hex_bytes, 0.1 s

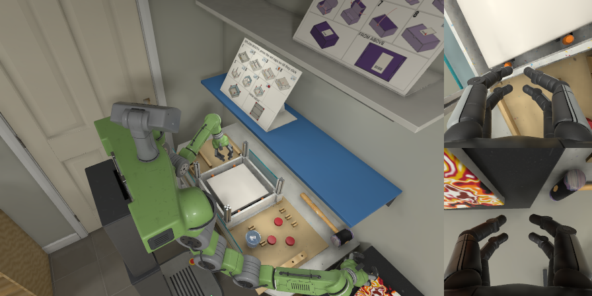R 571 1081 427, 74 50 45, -52 0 85, 37, tips 18 -27 146, 18 27 146, -18 27 146, -18 -27 147. L 22 1119 1066, 29 95 -14, -96 28 -9, 17, tips 18 17 146, 18 -17 147, -18 -17 147, -18 17 147. Base. Camera 1240, 0 70 71, 100 0 0

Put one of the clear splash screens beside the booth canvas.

800800800800800800B3E8008008008008008008008008008008008008987A18227FA9346E7DC0800800800800800800800800800800800800800800800
